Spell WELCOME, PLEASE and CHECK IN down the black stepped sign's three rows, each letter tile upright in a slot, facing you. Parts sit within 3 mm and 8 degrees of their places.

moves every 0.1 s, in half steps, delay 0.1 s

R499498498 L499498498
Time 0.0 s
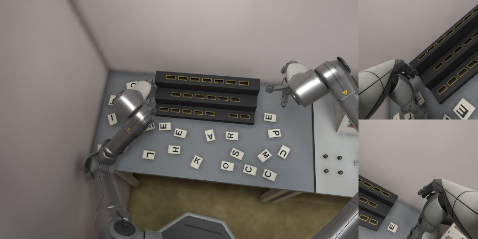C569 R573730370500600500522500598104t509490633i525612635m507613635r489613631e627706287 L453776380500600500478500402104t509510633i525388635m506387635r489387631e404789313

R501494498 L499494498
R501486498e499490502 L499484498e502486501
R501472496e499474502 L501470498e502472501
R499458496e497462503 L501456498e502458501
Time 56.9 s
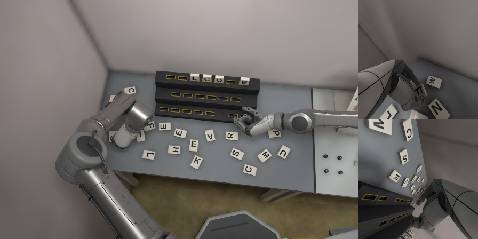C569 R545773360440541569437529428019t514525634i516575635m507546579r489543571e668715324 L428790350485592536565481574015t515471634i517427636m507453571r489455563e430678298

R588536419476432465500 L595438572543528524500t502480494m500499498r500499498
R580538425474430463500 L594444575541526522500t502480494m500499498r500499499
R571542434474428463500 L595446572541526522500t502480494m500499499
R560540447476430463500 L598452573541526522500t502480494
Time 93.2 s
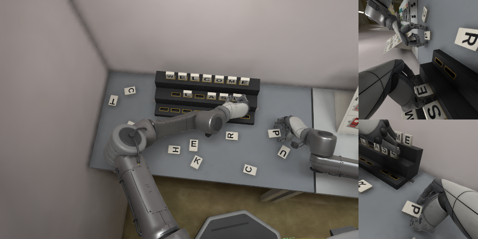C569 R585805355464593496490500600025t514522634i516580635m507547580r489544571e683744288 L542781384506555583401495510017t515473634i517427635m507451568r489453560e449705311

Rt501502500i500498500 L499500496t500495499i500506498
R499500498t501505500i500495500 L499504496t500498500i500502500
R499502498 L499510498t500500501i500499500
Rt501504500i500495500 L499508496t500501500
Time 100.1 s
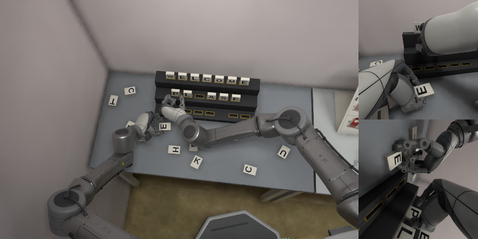C569 R477783385511539591401506509020t514525634i516573635m507548567r489547560e579728335 L463804363555584502504500400018t515474634i516426636m507453580r489457571e410716267

R559472410446462469500m500500507r500499507e559378551 L504492499t501482495i502516495m500500497r500500497
R580478396443460465500m500500507r500499506e565362543 L508478498505508513500t501488497i501511497m500500497r500500497
R592486395445462465500m500500506r500499505e553362527 L513462501512520528500t500492498i500508498m500500497r500500497
R599496397448464468500m500499504r500498504e539370515 L526446505519530542500t500491498i501509498m500500497r500500497e501466520
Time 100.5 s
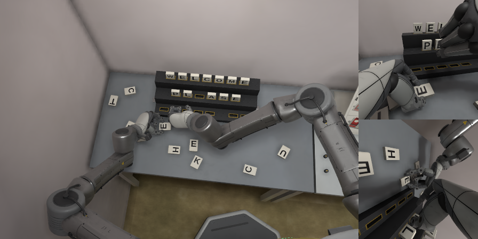C569 R487780368500565576406525479020t515526634i516575635m507548575r489545567e591705345 L463803363552585502502501400016t515473634i517428635m507453576r489457567e409715267

R601502403449468470500m500500502r500499503 L542436512528538551500t500488498i501511498m500500497r500499497e511434541
R600508408451470470500m500500502 L558436508531544556500t501486497i502513497m500500497r500499497e518426553
R597508412453470471500r500500501e465364478 L567428518539548560500t501484496i502515496m500500497r500499497e526424559
R594514424457472472500e454388473 L576436521541546553500t501482496i502517495m500500497r500499498e528452553
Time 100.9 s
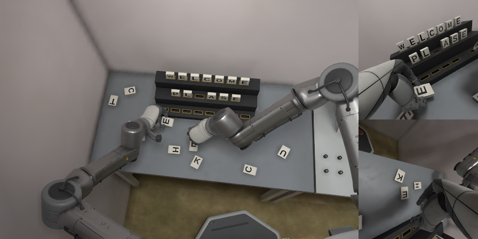C569 R507781347501587550421531447019t515526634i516576635m507547579r489544571e597680346 L469792366523597510476515404016t515473634i516427636m507453572r489456563e410702273

R584512434462476475500e478446485 L579442525542544549500t501483496m500500497e530472550
R580516434460474473500e516520506 L578450529543548545500t500490498i501511497m500499498r500499499
R585522430455470470500e547578521 L578458531542550543500t500491498i502509498m500499498r499499499
R582526435448464468500e539604521 L575466532543550538500t500489497i502511497
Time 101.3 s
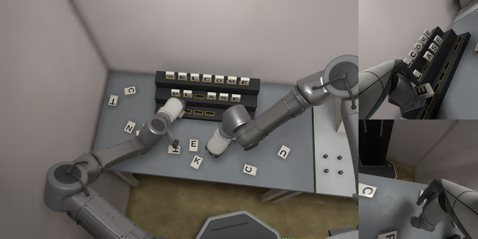C569 R525785332510596526439527425019t515526634i516576635m507547580r489543571e596668344 L483780372495593537439526425016t515472634i516428635m507452568r489455561e416695283

R575528445446462467500 L570474531543552536500t500486497i502513497r500499499
R551524460451468470500 L560486530540556535500t501484496i502515496
R529520476462474475500 L551494530540558533500t501482495i503517495
R512512491477484483500 L538504527535556532500t501481495i503519494
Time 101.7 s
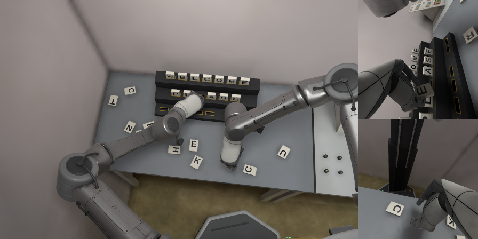C569 R540791321527596497464507407019t515526634i516576635m507547580r489543571e601688347 L497774381491575566410522462017t515472634i516428635m507452567r489453560e420700288

L525514524529554530500t501481495
L513518517521544525500t501481495
R503498497 L503518512515534519500t501481495
L504508507511520510500t501481495
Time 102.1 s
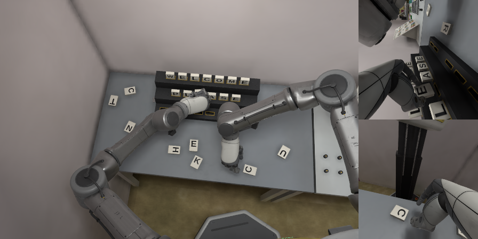C569 R542792319534593489471500404019t515526634i516576635m507547580r489543571e598694347 L503775387504558581400505502016t515472634i517428635m507452567r489453560e423724284

Lt501481495
Lt501482495i502517495
Lt500489497i501511497
R503500497t500498500i500502500 Lt500492498i501508498
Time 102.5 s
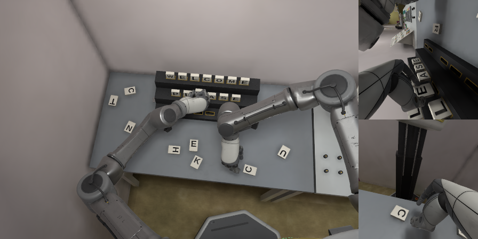C569 R542792319534593489471500404019t515526634i516576635m507547580r489543571e598694347 L504777388509554583401500511016t515472634i517428635m507452567r489453560e425731282

R517510493t499496500i500504500 L503502497502498501500t500492498
R532524489e519512501 L505508495t500491498
R538532488e519512501 L505510495502498501500t500491498
R534534489 L503508497t500491498
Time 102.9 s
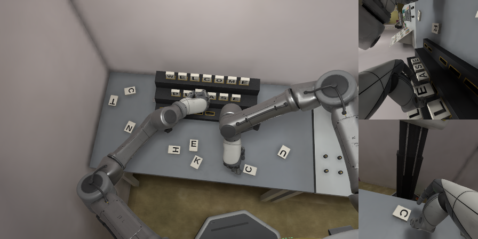C569 R545795318535593489471500404024t514523634i516579635m507547580r489543571e599695347 L504778388508554584400500510017t515473634i517427635m507452567r489453560e425731282

R527534491 L503510497t500491498
R519530493 L501506498t500491498
R513526495 L504506499498500501500t500491498
R507520496 L502504499496500501500t500491498
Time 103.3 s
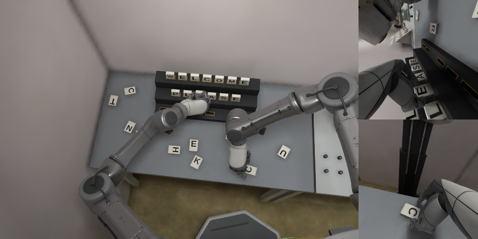C569 R550802317535593489471500404025t514522634i516579635m507547580r489543571e602699347 L504780387508553584400499509017t515473634i517427635m507452567r489453560e426733281

R504512499 Lt500491498
L502500499498500501500t500491498
Lt500491498
L503498497t500491498
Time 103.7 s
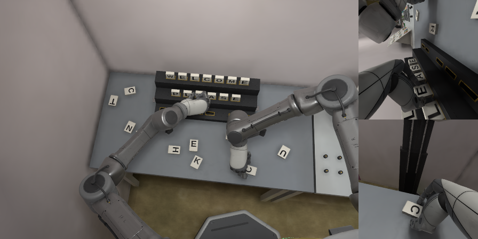C569 R551805317535593489471500404025t514522634i516579635m507547580r489543571e602701347 L504781388508555583400499509017t515473634i517427635m507452567r489453560e426733282

Rt500501500 Lt500493499i501507499
R501500498500502500500t501505500i500496500 L501504498t500497499i500503499
R501502498 L501510498t500501500i500499500
R501504498i500496500 L503508497
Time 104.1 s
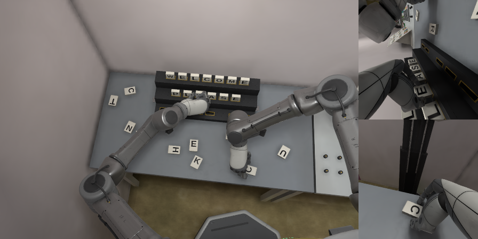C569 R551805317535593489470500405024t514523634i516579635m507547580r489543571e602701347 L504781388508555583400499509018t515473634i517427636m507452567r489453560e426733282

R503504497t501504500i500496500 L503500497
Ri500496500 L501496487500500500500
R503502497i500496500 L497496474
Rt501505500i500498500 L496494468499490488500
